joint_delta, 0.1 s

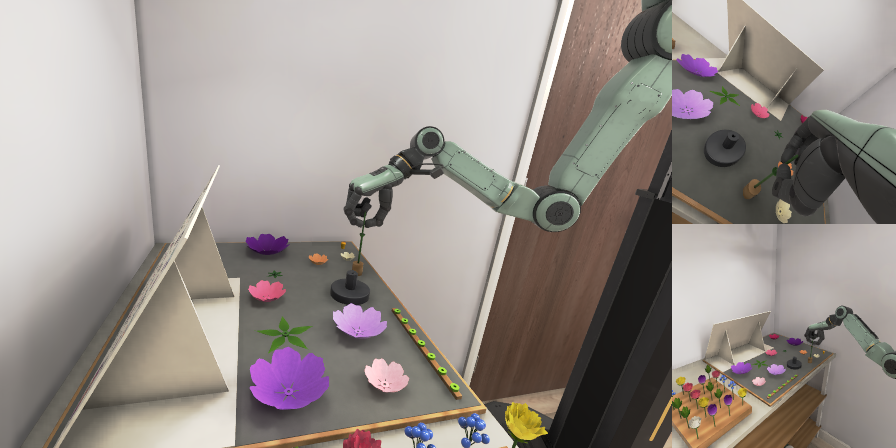R joints 2 12 106 17 -77 -22, 650 56 139, 11 4 -99, 92 37 12, 0, tips 22 44 129, 25 66 131, 8 52 89, -14 48 80. Torso joints 754. Base. Camera 640 836 391, 9 -95 -31, -99 -13 9

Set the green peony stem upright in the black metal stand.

Rt500504500i501496500m500500500r500500500
